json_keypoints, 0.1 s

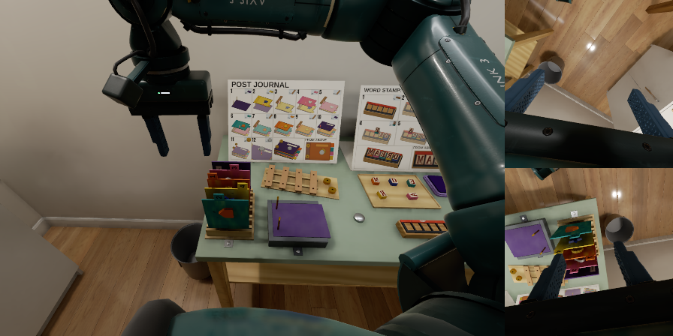R 425 -34 322, 0 0 -100, 35 94 0, 64. L 321 329 415, 0 0 -100, 0 100 0, 110. Base. Head -22 42. Camera 107 -31 541, 69 -28 -67, -37 -93 0
{"right": {"points": [425.0, -34.3, 442.1, 410.4, -73.3, 322.0, 439.8, 4.9, 322.1]}, "left": {"points": [320.9, 329.2, 534.6, 320.9, 394.2, 414.5, 321.0, 264.2, 414.6]}, "base": [0.0, 0.0, 0.000], "head": [-0.383, 0.732]}

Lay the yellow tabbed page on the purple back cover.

{"right": {"points": [429.1, -41.1, 432.5, 417.1, -61.9, 312.5, 441.2, -20.2, 312.6]}, "left": {"points": [320.9, 329.1, 534.6, 320.9, 394.1, 414.6, 321.0, 264.1, 414.6]}, "base": [-0.1, 0.0, 0.000]}
